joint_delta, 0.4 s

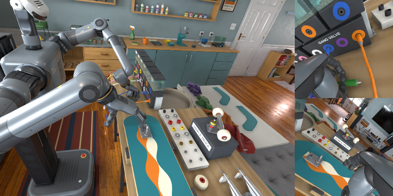R joints -22 85 49 107 -91 82 -173, 445 -421 1174, 0 0 -100, 100 0 0, 96, tips 17 -13 122, 29 106 123, 6 107 125, -18 107 121. L joints 113 39 -116 96 -100 59 -69, 547 29 943, -5 -9 -99, -89 -44 9, 0, tips 16 -37 107, 25 -53 108, 6 -44 66, -13 -41 58. Torso joints 665. Base. Camera 393 -825 1570, 24 79 -56, 97 -21 12

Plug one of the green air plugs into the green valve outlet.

R500501499499500499500500t500500500 L541548519535535530468501t501493498i499506498m500499497r500499499
